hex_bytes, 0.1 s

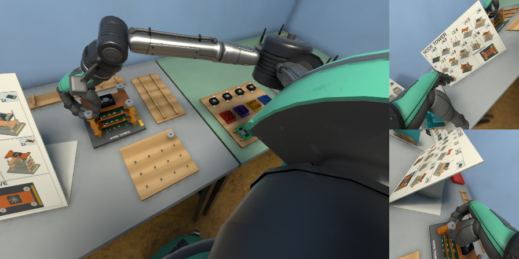R -234 363 326, -1 100 1, -99 -1 14, 14, tips 14 32 124, 24 61 126, 6 61 124, -9 40 60, -21 40 54. L -494 270 -116, 0 100 0, 29 0 -96, 96, tips 15 12 123, 21 -106 124, 4 -106 125, -13 -107 122, -28 -104 102. Base. Head -46 46. Camera 483, 7 78 62, 100 -9 0

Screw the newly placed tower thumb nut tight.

7FF7FA80081B7F4A58FE98008008008008008008007F47FE7F480B7EF7FD80A7F3800800800800800800000800800800800800800800800800800800800800800800800800800800800
